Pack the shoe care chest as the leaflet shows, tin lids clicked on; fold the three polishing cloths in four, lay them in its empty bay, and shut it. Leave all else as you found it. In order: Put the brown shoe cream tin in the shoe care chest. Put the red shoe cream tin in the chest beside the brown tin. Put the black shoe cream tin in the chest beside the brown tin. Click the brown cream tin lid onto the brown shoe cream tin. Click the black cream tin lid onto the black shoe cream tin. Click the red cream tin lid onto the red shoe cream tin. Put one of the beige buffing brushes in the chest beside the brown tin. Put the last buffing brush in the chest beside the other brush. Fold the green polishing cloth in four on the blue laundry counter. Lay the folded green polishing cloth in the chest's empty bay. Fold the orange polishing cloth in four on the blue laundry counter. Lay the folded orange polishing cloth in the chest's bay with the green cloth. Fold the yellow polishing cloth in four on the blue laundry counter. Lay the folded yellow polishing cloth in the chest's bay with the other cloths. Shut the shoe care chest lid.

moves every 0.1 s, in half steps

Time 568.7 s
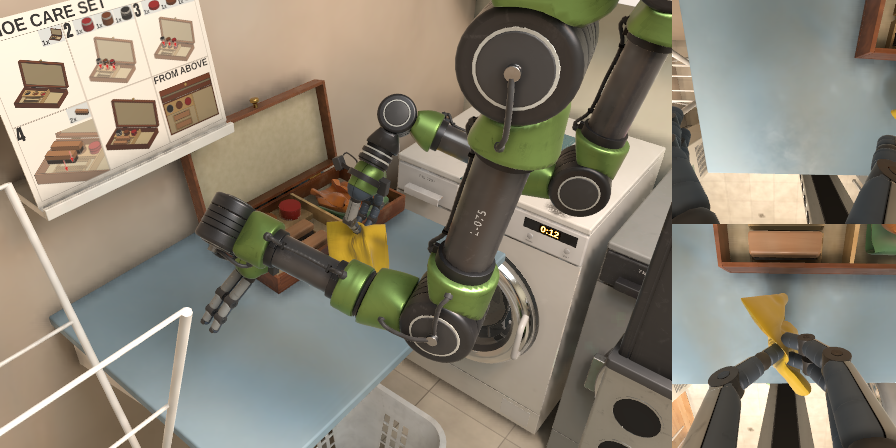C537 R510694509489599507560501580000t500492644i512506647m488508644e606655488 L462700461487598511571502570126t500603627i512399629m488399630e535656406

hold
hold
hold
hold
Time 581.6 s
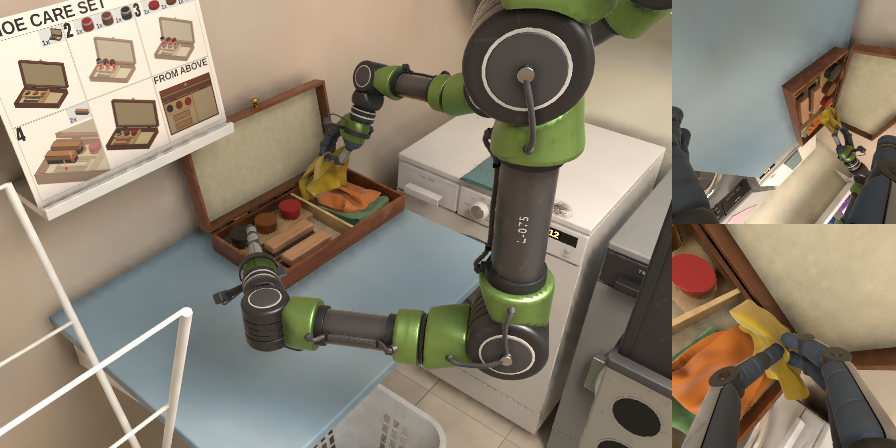C537 R494705599446577535482449584000t500492644i512505647m488508645e576630532 L467700472501571571467434567126t500603627i512399629m488400630e555656398

R524510478499500496500
R524512478
R522510478
R522510480500500498500
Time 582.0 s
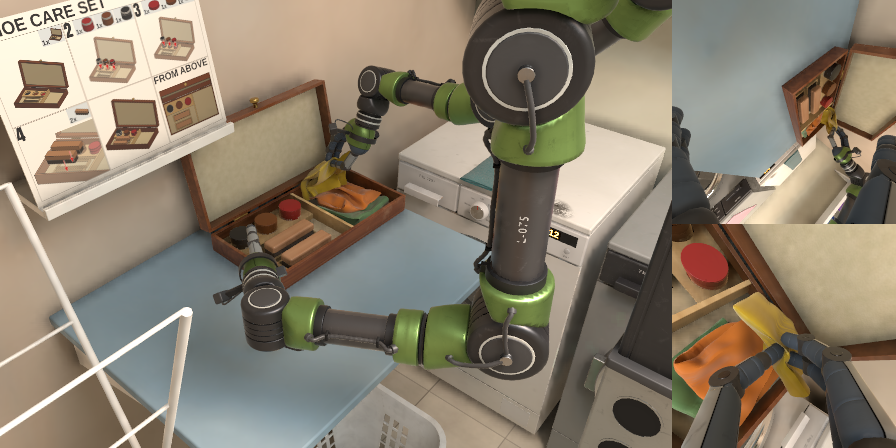C537 R497707596447578535481449584000t500492644i512505647m488508645e579634529 L467700472501571571467434567126t500603627i512399629m488400630e555656398

R519508483
R513506487500500498500
R508502492
hold
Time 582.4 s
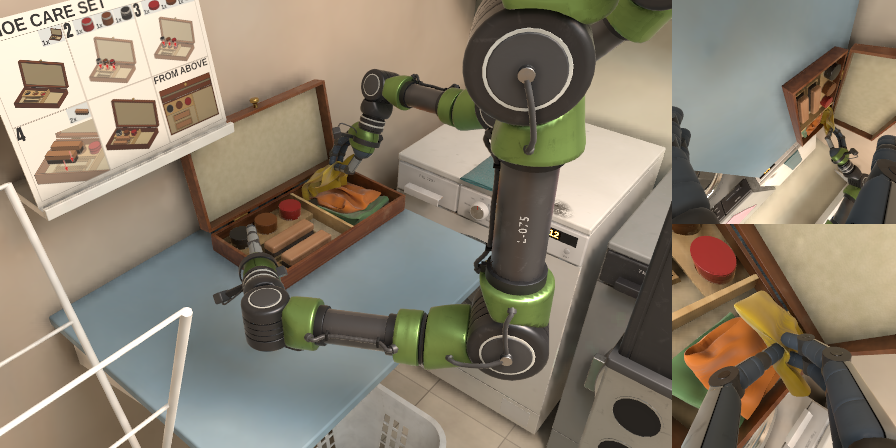C537 R499709594448578534480450584000t500492644i512505647m488508645e581637526 L467700472501571571467434567126t500603627i512399629m488400630e555656398

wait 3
R501498498
hold
hold
R505494495
R508492492
R513490487
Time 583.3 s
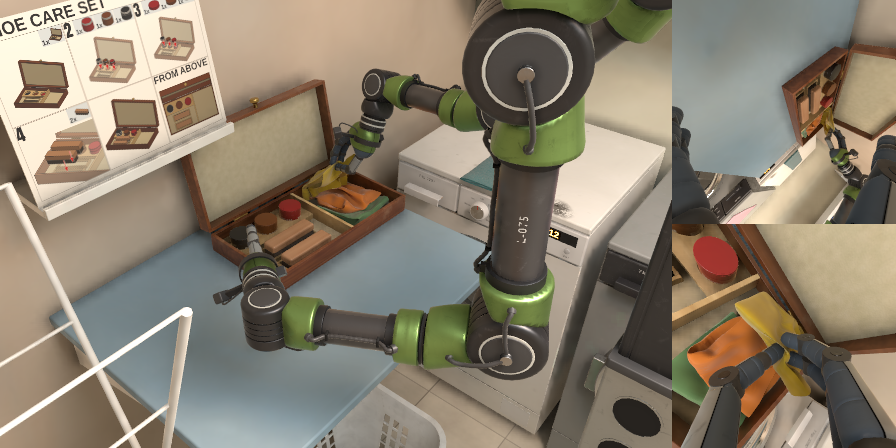C537 R500708593448578534480450584000t500492644i512505647m488508645e581638526 L467700472501571571467434567126t500603627i512399629m488400630e555656398

R517488484
R520488481
R520486479501500498500
R522486478
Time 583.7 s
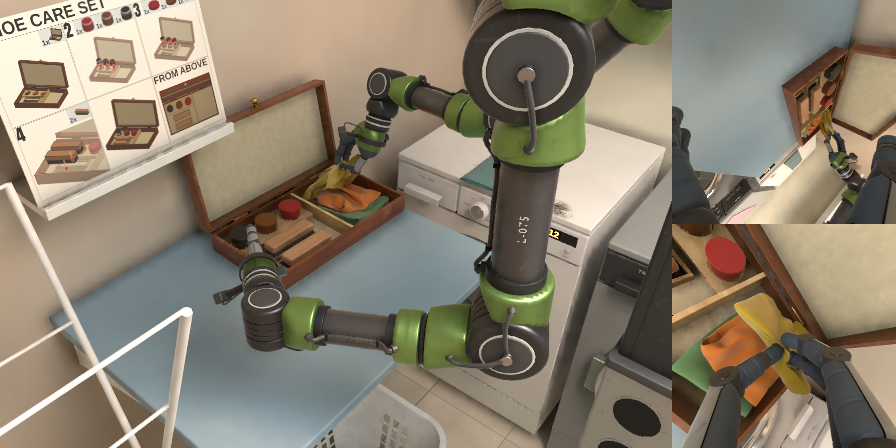C537 R503706591449579535480450584000t500492644i512505647m488508645e584641522 L467700472501571571467434567126t500603627i512399629m488400630e555656398

R522488478
R522494478502500500500
R522498478502500501500
R520502479
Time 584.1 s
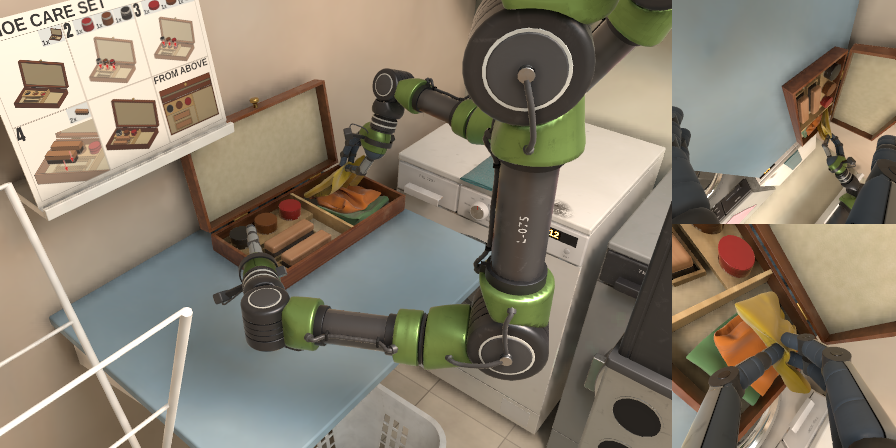C537 R506705587449578536480449584000t500492644i512505647m488508645e588644518 L467700472501571571467434567126t500603627i512399629m488400630e555656398

R520504481505500503500
R520506481
R521506483
R517504484502500501500
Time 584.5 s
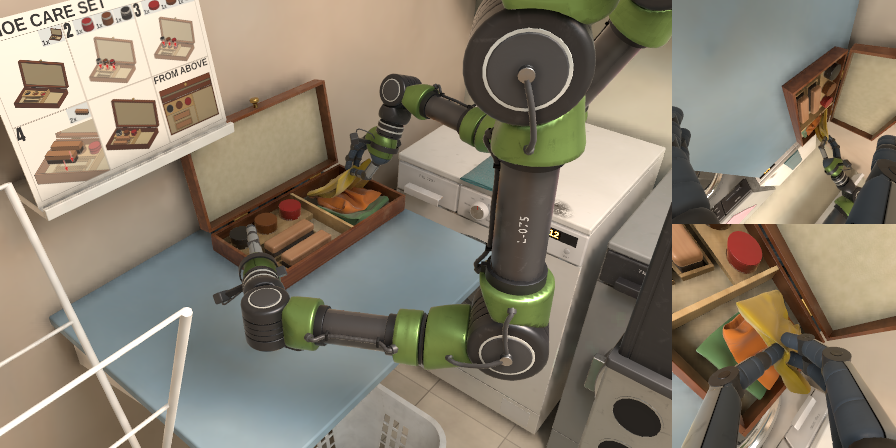C537 R509706584448577537480447583000t500492644i512505647m488508645e592647514 L467700472501571571467434567126t500603627i512399629m488400630e554656398

R514504489
R508502492
hold
hold
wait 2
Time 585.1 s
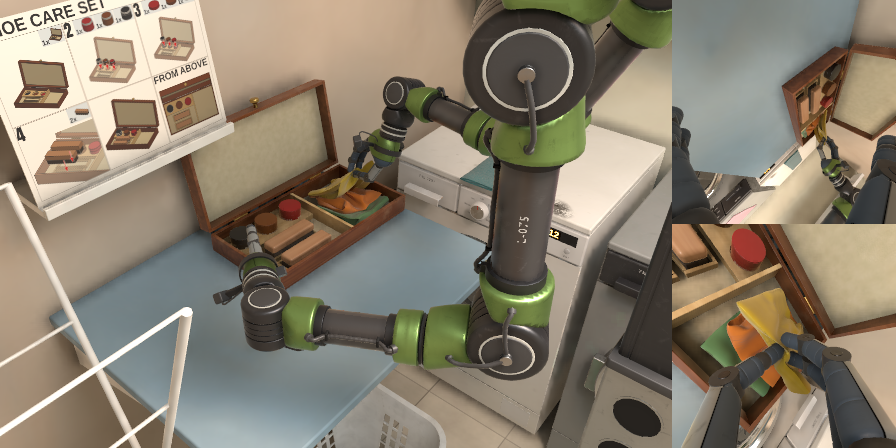C537 R510707583448577537480447582000t500492644i512505647m488508645e593648512 L467700472501571571467434567126t500603627i512399629m488400630e554656398

hold
R503502497
R503506495500500498500
R505510495
R506510492499500496500
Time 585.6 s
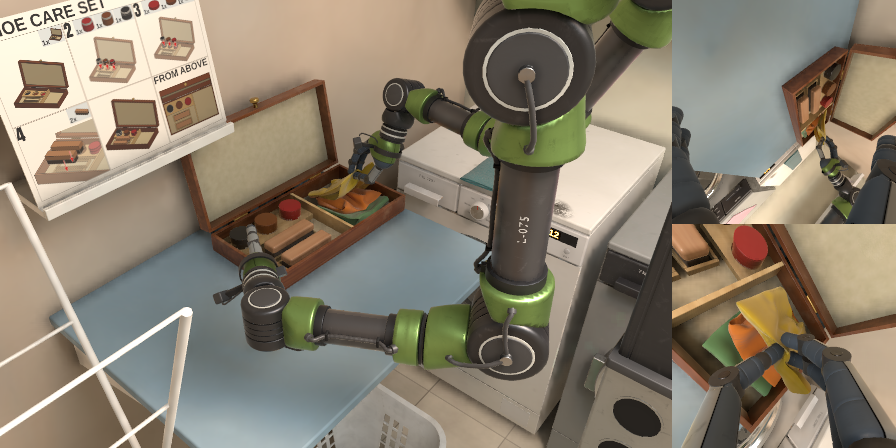C537 R511708583449577537480447582000t500492644i512505647m488508645e593648512 L467700472501571571467434567126t500603627i512399629m488400630e554656398

R506510492499502496500
R506510492499500494500
R506512492
R507512494499500496500
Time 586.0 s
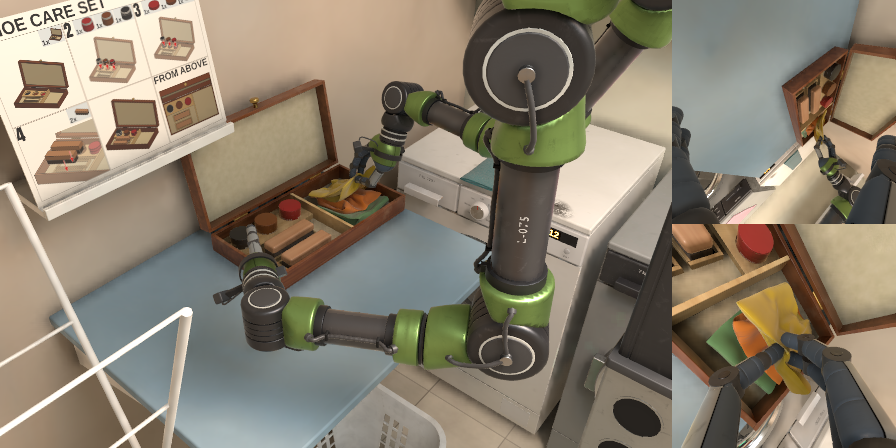C537 R512710582451579537479448583000t500492644i512505647m488508645e593648512 L467700472501571571467434567126t500603627i512399629m488400630e554656398

R507512494499500496500
R507510494
R506510492499500496500
R506510492497502497500
